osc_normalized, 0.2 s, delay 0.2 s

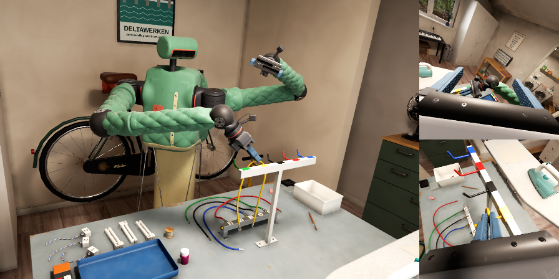R 652 508 376, -16 68 -72, 88 42 20, 6. L 448 501 686, 99 -11 -7, -9 -95 29, 110. Camera 1736 472 784, -94 -13 -31, -16 98 8

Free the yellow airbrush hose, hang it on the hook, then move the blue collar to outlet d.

[-0.003, 0.003, -0.003, 0.000, 0.000, 0.000, 0.61, 0.000, 0.000, 0.000, 0.000, 0.000, 0.000, -1.00]
